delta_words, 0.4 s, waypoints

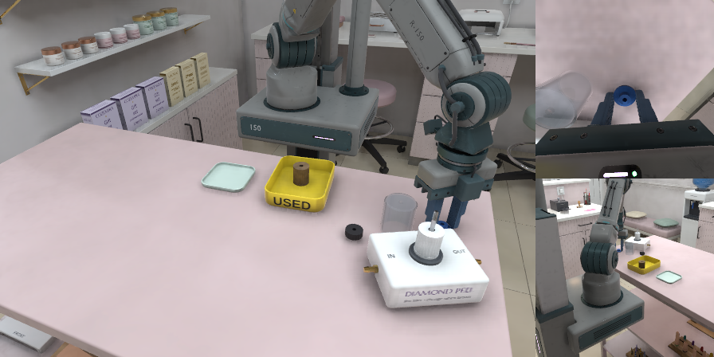R 289 428 509, 0 100 0, 97 0 24, 34. Base. Camera 445, -2 54 84, 100 4 0

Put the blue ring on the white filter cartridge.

R right 0 tipaway 0 close 34 B500500500
